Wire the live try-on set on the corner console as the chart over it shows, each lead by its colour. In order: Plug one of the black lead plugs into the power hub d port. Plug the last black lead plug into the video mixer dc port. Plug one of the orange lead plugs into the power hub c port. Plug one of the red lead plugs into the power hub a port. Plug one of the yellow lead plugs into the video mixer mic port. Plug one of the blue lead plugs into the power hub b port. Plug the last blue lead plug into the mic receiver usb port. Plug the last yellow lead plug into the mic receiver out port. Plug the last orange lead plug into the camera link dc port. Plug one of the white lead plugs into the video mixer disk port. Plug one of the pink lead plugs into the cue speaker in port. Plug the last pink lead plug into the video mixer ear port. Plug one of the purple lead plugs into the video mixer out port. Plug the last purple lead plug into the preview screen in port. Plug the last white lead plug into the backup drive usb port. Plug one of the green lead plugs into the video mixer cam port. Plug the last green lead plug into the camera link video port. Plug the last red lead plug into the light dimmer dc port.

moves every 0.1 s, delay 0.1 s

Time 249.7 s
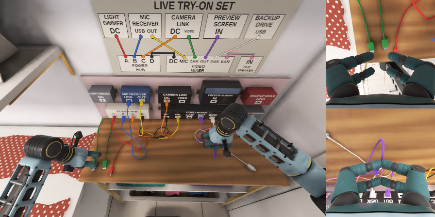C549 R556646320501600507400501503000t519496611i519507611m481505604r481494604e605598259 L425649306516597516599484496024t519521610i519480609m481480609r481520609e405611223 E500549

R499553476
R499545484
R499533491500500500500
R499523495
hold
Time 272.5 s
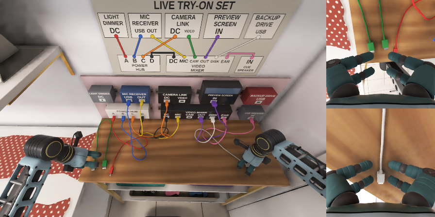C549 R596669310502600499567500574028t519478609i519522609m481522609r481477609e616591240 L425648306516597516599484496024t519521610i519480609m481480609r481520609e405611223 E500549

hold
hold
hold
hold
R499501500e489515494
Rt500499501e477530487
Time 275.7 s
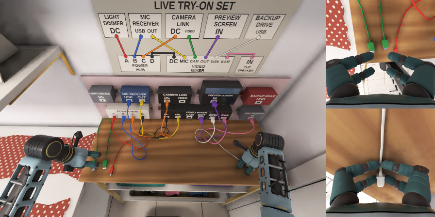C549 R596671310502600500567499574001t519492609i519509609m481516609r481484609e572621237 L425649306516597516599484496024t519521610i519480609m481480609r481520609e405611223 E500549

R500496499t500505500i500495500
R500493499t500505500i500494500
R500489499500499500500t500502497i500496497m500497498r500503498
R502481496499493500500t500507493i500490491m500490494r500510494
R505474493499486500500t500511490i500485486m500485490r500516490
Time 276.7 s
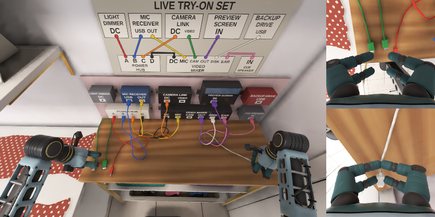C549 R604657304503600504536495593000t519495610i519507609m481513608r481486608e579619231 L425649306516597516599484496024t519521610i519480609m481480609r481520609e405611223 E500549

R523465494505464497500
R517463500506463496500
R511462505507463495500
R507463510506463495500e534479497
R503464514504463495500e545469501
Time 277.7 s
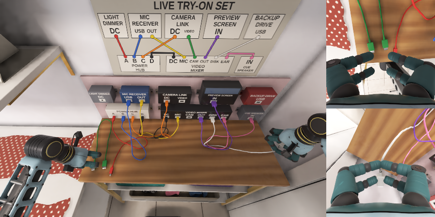C549 R611630312504598517436489576000t519495609i519507609m481513608r481486608e609600228 L425649306516597516599484496024t519521610i519480609m481480609r481520609e405611223 E500549

R493482534500464495500
R494485537499464496500
R496487540496464496500
R499490543494466496500
R501492545493468497500
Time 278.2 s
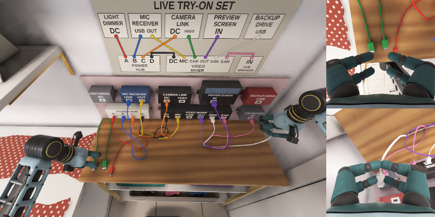C549 R609623327502599515406497533000t519495609i519507609m481513608r481486608e617588243 L425649306516597516599484496024t519521610i519480609m481480609r481520609e405611223 E500549

R501495542493474498500
R501496538493481499500
R500497530495489499500
R499497522
R498498512
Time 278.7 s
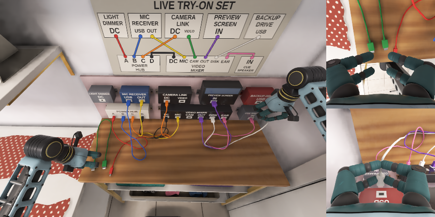C549 R610622342500600505400500503000t519495609i519507609m481513608r481486608e612585263 L425649306516597516599484496024t519521610i519480609m481480609r481520609e405611222 E500549

hold
R499499501
hold
hold
hold
hold
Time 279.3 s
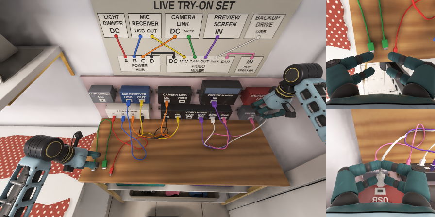C549 R610622345501600505400500503000t519495609i519507609m481513608r481486608e610584267 L425649306516597516599484496024t519521610i519480609m481480609r481520609e405611222 E500549

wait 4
R500500503
R500500506
R500501509
R500501509499500501500
R500500508
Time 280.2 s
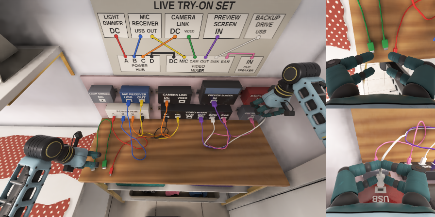C549 R610622347501600505400500503000t519495609i519507610m481513608r481486608e609584269 L425649306516597516599484496024t519521610i519480609m481480609r481520609e405611222 E500549

R500499507
R500499506
R500499505
R500499505501500499500
R500500506
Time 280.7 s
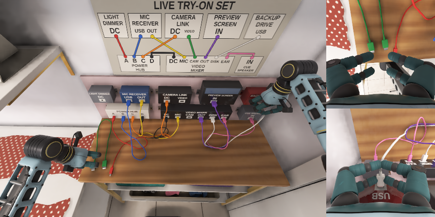C549 R610622350500600504400500503000t519495609i519507610m481513608r481486608e607583273 L425649306516597516599484496024t519521610i519480609m481480609r481520609e405611222 E500549

hold
hold
hold
hold
hold
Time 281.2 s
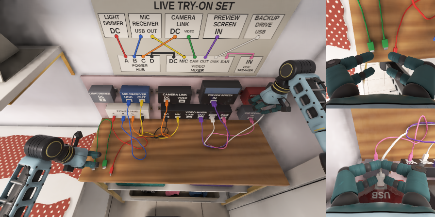C549 R610622352500600505400500503000t519495609i519507610m481513608r481486608e607583274 L425649306516597517599484496024t519521610i519480609m481480609r481520609e405611223 E500549

R499500505
R499500508
R500501510
R500501511
hold
hold
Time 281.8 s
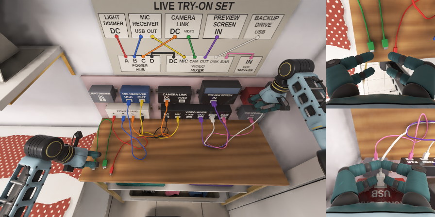C549 R610622353500600505400500503000t519495609i519507610m481513608r481487608e606583277 L425648306516597517599484496024t519521610i519480609m481480609r481520609e405611224 E500549

hold
hold
R500502503
R499501500
R499501498
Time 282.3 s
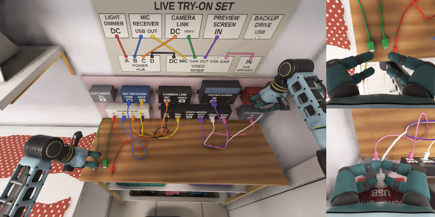C549 R610622354501600506400500503000t519495609i519507610m481513608r481486608e606583277 L425648306516597517599484496024t519521610i519480609m481480609r481520609e405611224 E500549

R499500497
R499500497
R499500497
hold
hold
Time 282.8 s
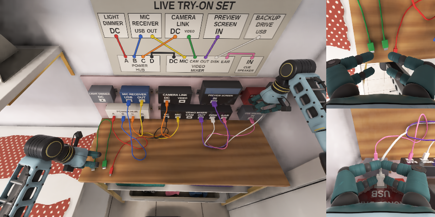C549 R610622352500600505400500503000t519495609i519507610m481513608r481486608e607583274 L425649306516597516599484496024t519521610i519480609m481480609r481520609e405611223 E500549

hold
R499500499t500508492i500486488m500487490r500513490 L487502504499498503500t500503500i500497500m500497500r500503501
R499500500t500499496i500497494m500495495r500506495 L473504510496495507500
R499499501t500488500i500509499m500504500r500497500 L457508517493491511500i500497500m500497500r500503500
R500497500t500486500i500514500m500507501r500493501 L449511521490488513500
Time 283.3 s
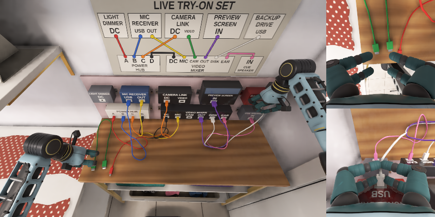C549 R610622352500600505400500503000t519494608i519507608m481514608r481486608e606583274 L420650308511598514599489499029t519523610i519478609m481478609r481522609e404611224 E500549

R499491498t500486501i500515501m500507501r500493501 L444516522489487510500
R497485493t500493501i500509501m500506501r500494501 L446520520489488505500
R490479478503500500500i500503500m500502500r500498500 L455523514491490502500
R482476463505502500500e525499465 L468522508494493501500
R475483453506511501500e531494456 L482515503
